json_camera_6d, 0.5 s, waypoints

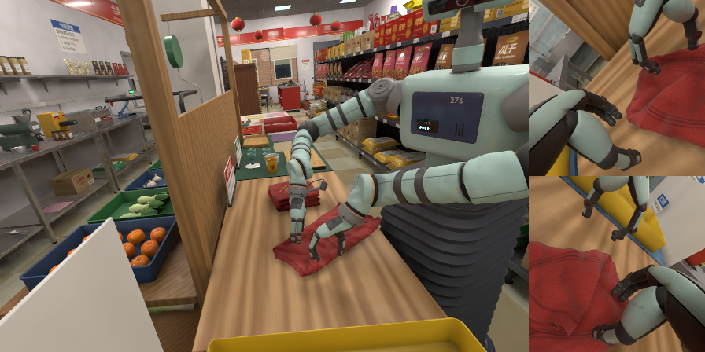R 109 180 776, 10 92 37, -33 39 -86, 46, tips 13 10 105, 18 69 105, 3 69 105. L 166 202 652, 10 92 37, 99 -12 2, 47, tips 12 -10 104, 18 -69 105, 3 -69 105. Base. Camera 1333, -10 -92 -37
{"right": {"position": [0.109, 0.180, 0.776], "rotation": [0.939, 0.039, -0.342, -0.330, 0.385, -0.862], "gripper": 0.046, "thumb": [0.013, 0.010, 0.105], "index": [0.018, 0.069, 0.105], "middle": [0.003, 0.069, 0.105]}, "left": {"position": [0.166, 0.202, 0.652], "rotation": [-0.068, -0.366, 0.928, 0.992, -0.122, 0.025], "gripper": 0.047, "thumb": [0.012, -0.010, 0.104], "index": [0.018, -0.069, 0.105], "middle": [0.003, -0.069, 0.105]}, "base": [0.000, 0.000, 0.000]}

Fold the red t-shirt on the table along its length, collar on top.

{"right": {"position": [0.037, 0.196, 0.746], "rotation": [0.861, 0.093, -0.501, -0.490, 0.421, -0.763], "gripper": 0.048, "thumb": [0.013, 0.009, 0.104], "index": [0.018, 0.069, 0.105], "middle": [0.004, 0.069, 0.105]}, "left": {"position": [0.100, 0.220, 0.672], "rotation": [-0.238, -0.355, 0.904, 0.961, -0.222, 0.166], "gripper": 0.047, "thumb": [0.012, -0.010, 0.104], "index": [0.018, -0.069, 0.105], "middle": [0.003, -0.069, 0.105]}, "base": [0.000, 0.000, 0.000]}
